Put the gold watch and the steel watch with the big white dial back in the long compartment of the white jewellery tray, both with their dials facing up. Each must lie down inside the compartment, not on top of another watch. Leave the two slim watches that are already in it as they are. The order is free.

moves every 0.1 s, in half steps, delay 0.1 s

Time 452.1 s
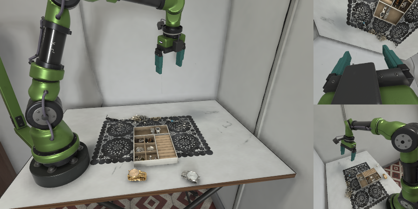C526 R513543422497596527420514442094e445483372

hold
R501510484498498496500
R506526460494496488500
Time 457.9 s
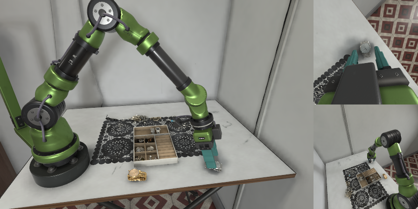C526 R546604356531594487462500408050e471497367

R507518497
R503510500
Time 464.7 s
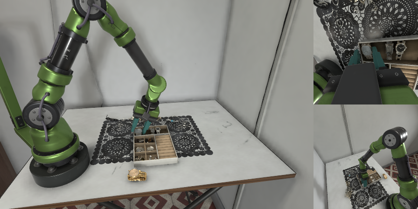C526 R480604402464593510593535512038e459490371

hold
R510472497
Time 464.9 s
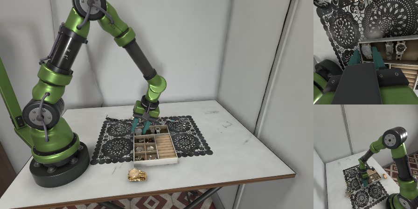C526 R480604402464593510593535512038e459490371

R521446490500504500500
R523438470495522497500
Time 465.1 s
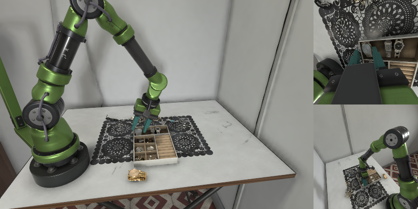C526 R481600401464593510593535512038e458489371

R521444449492542494512
R512466430489562492500
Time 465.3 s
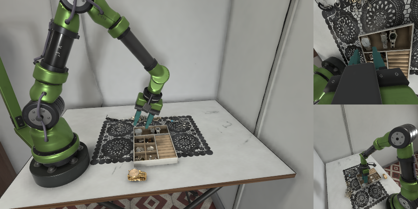C526 R484593397467594512594533500038e453486368

R501490418485574490500
R498500413484578489500
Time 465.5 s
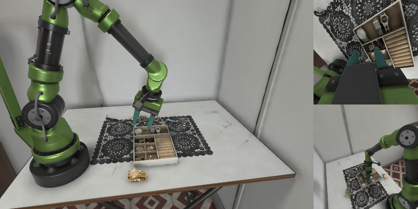C526 R485590389474595515592529475050e447483365

R498502413484580489500
R496504412482580490500
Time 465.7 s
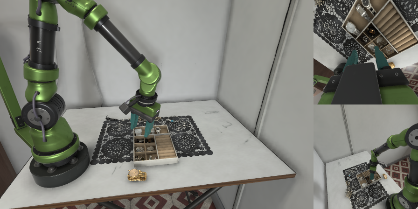C526 R485591379484597516581523446050e440481362

R497504410482580490500
R497502410485578490500
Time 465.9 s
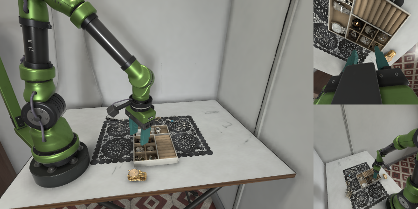C526 R484591369492599514561516423050e435480360

R495504413485576490500
R496510422484570491500
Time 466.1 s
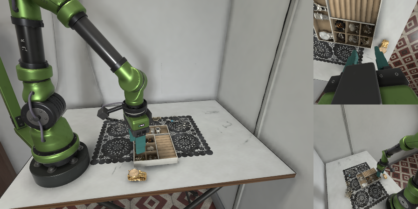C526 R484591359500600510536509407050e430479359

R498518433486558492500
R499532456492538494500
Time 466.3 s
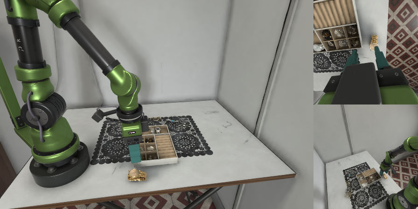C526 R484593351505600504511503401050e428479358

R500540478497520498500
R501528491497508500500
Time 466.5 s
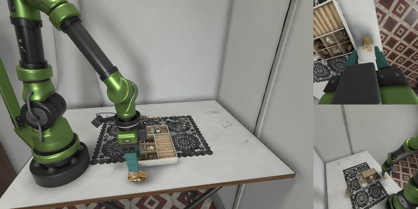C526 R484597347507600501499501400050e430479357

hold
R500500500
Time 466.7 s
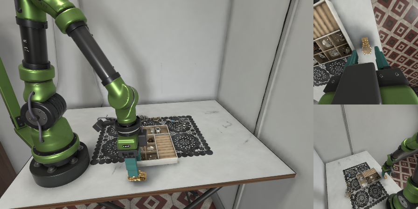C526 R484599346506600500497500400050e434480358

hold
R500502500
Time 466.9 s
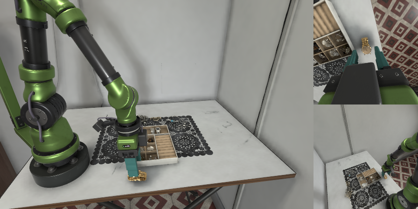C526 R484599346506600500497500400050e434480358

R501514498
R501528498500498500500
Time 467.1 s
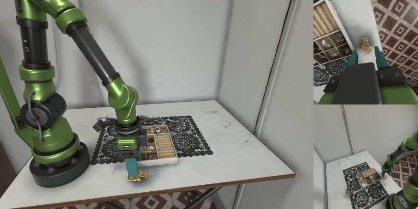C526 R484600346507600500497500400050e435480358

R503530500
R503522500
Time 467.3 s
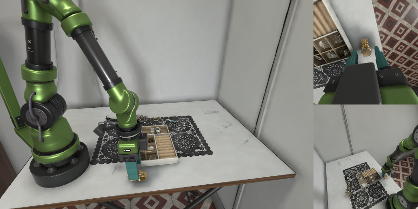C526 R484603346506600500498500400050e438480358

R501512498
hold
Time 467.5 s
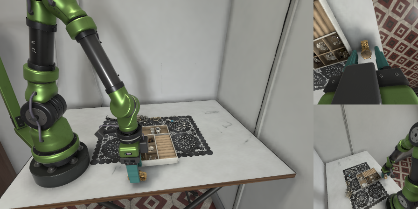C526 R484605346506600500498500400050e442481358

hold
R500500500500500500479
hold
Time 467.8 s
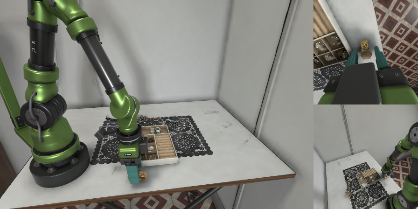C526 R484605346506600500498500400050e442481358

hold
hold
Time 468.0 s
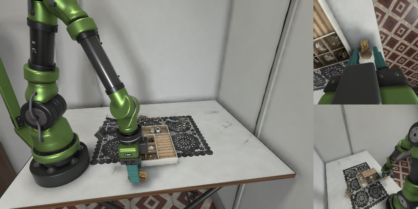C526 R484606346506600500498500400036e442481358

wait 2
R500498500500500500496
hold
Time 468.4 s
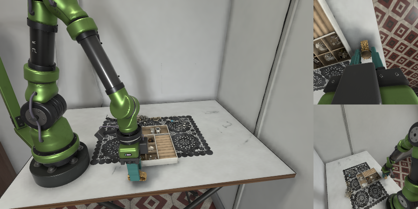C526 R484606346506600500498500400032e442481358

hold
hold
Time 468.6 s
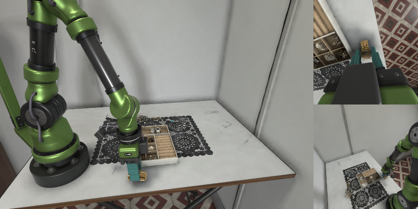C526 R484605346506600500498500400032e442481358

R502476501501500498505
R501452506501496498500
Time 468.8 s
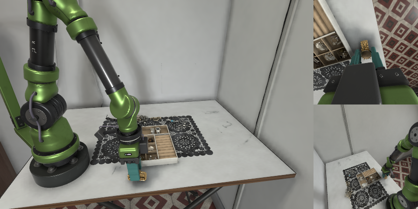C526 R484605346506600500498500400032e442481358

R502438521500482500500
R503438541499464502500
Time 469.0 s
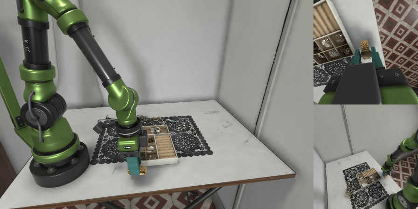C526 R484598347507600500501500400032e436480358

R506458565499442502500
R508482586500426500500
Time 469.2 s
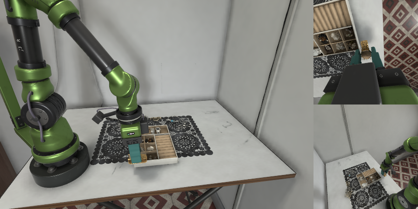C526 R485592352507600501518500402032e428479358

R508496596502418501500
R508500596502416501500
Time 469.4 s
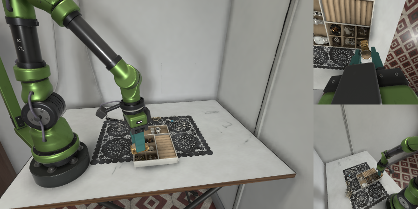C526 R486591363506600503547499412032e426479358

R508500596503416500500
R507498595503418500500
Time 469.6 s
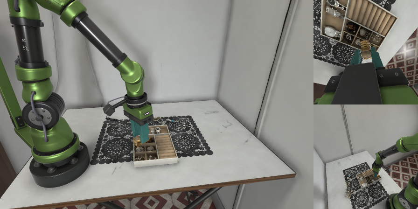C526 R487591373504600505573500431032e429479360

R508498593500418500500
R507500591500422500500
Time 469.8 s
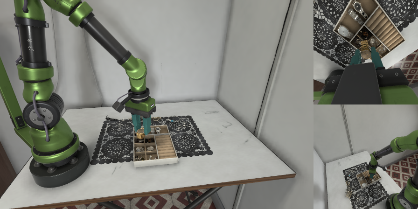C526 R487590384503600506590500457032e431479362

R507504581503430500500
R505510567503440500500
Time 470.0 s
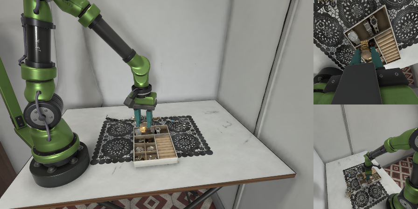C526 R488590394501600506599500486032e435480365

R503524544500460500500
R501534523500480500500
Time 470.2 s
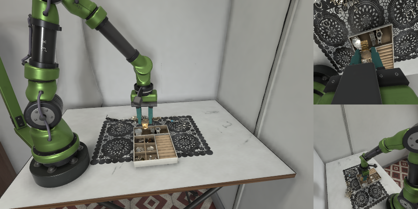C526 R489592400499600507600500506032e439481367

R501524508
R500508503500498500500
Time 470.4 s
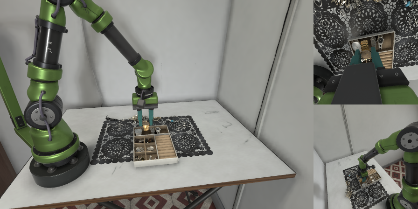C526 R489596402499600507599501512032e443482369

hold
hold
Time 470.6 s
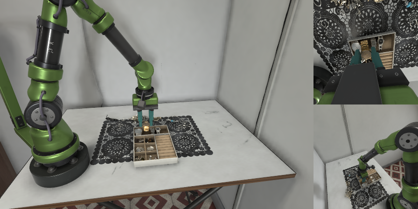C526 R489596402499600507599501512032e444483370

R501508498500500497500
R504520498
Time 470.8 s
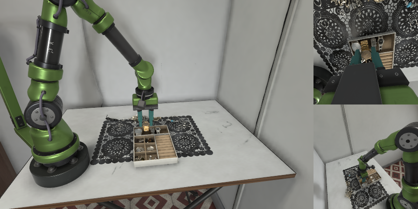C526 R489597402499600507599500512032e444483370

R502526497
R501526498
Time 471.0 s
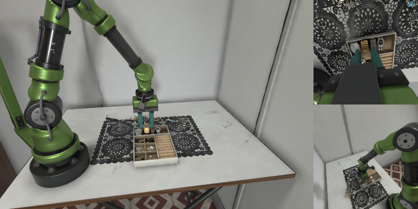C526 R489599402500600506599499513032e445483371

R500522500
R500520500
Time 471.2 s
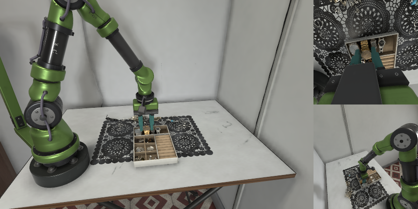C526 R489602402500600506599499512032e447484372

hold
R500502500
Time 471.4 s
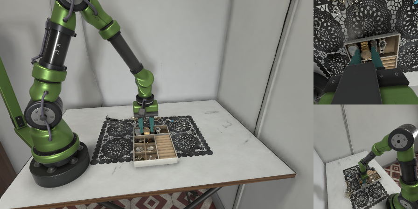C526 R489604402500600506599499512032e449485372

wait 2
R500500500500500500510
R500500500500500500506
hold
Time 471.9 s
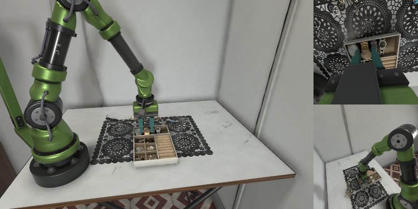C526 R489604402500600506599499512032e449485373

hold
hold
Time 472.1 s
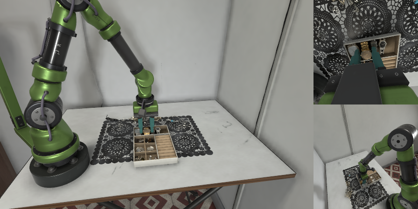C526 R489604402500600506599499512039e449485373

hold
R500488500
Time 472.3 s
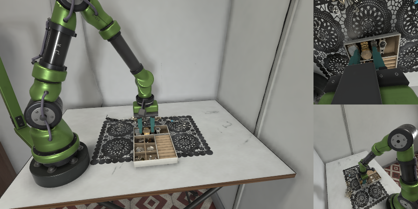C526 R489604402500600506599499512038e449485373

R500464497
R501444496500500500518
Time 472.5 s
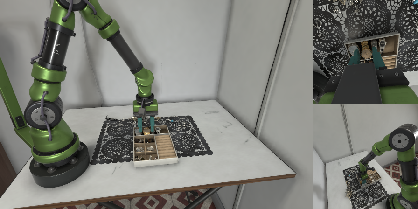C526 R489602402500600506599499512038e448485372

R501432496
R501430496
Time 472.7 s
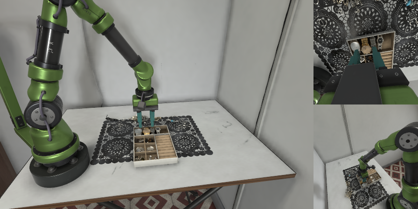C526 R489595401500600506599499512039e444483370

R501436496
R500454497
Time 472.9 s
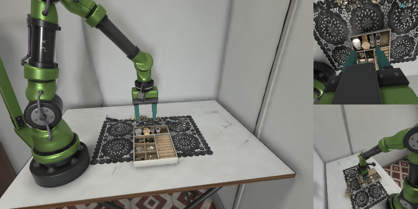C526 R489587401500600506599499512056e438481367

R498480499
R500496500
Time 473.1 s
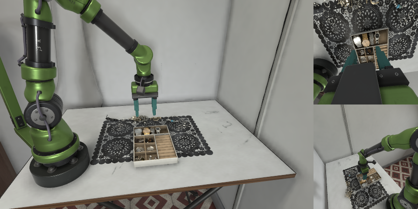C526 R489583400500600506599499512056e435480366

hold
hold
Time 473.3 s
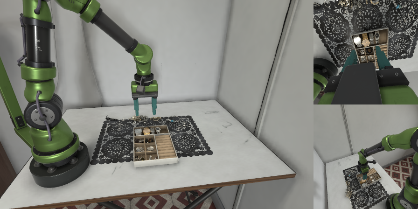C526 R489583400500600506599499512056e434480365

hold
hold
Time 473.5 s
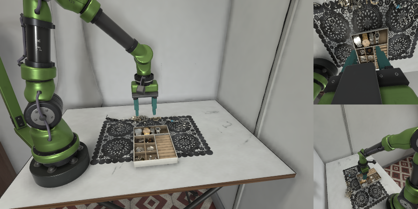C526 R489583400500600506599499512056e434480365

hold
hold
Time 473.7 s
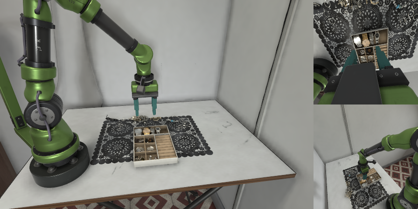C526 R489583400500600506599499512056e434480365

hold
hold
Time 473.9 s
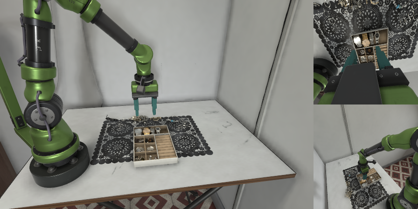C526 R489583400500600506599499512056e434480365

done
